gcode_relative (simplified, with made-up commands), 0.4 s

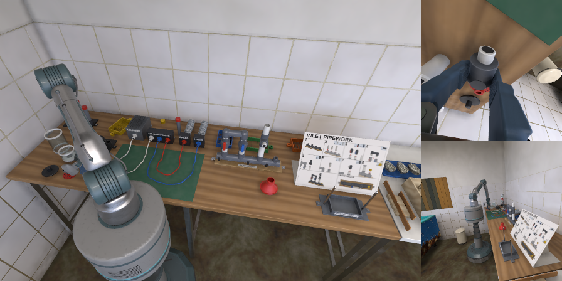R 427 278 39, 6 37 -93, -99 16 0, 39. Base. Camera -513 -248 1031, 72 -15 -68, -20 -98 1

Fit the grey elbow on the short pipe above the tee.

G91 G1 X-4.7 Y-37.6 Z36.2 A0.0 B0.0 C0.0 S30.2
